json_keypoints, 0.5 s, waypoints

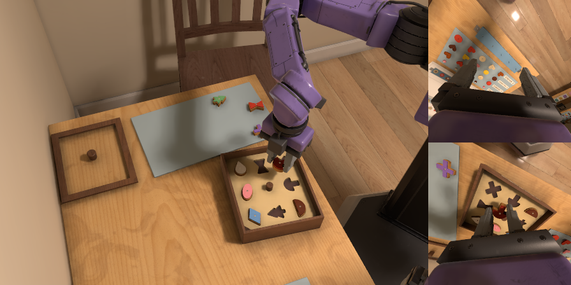R 382 -357 891, 0 -1 -100, 2 100 -1, 31. L 581 5 1028, 0 0 -100, 0 100 0, 94. Base. Camera 921 -141 1694, -49 -36 -80, -59 80 0
{"right": {"points": [381.7, -355.3, 1010.8, 381.2, -382.0, 891.1, 382.0, -331.2, 890.5]}, "left": {"points": [580.7, 4.6, 1147.9, 580.9, 61.6, 1027.9, 580.8, -52.4, 1027.9]}, "base": [0.0, 0.0, 0.000]}

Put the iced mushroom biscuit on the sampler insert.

{"right": {"points": [383.5, -318.7, 997.5, 381.7, -341.4, 877.5, 386.3, -295.8, 877.5]}, "left": {"points": [580.5, 4.0, 1147.6, 581.2, 61.2, 1027.7, 581.0, -52.8, 1027.6]}, "base": [0.2, 0.0, 0.000]}
